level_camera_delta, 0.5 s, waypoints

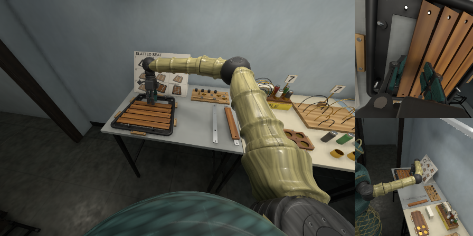R -174 546 719, -4 98 -21, -18 -21 -96, 46. Base. Head -18 45. Camera 593, 0 71 71, 100 0 0

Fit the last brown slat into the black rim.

R609469464505458500500 B500500500 E501500
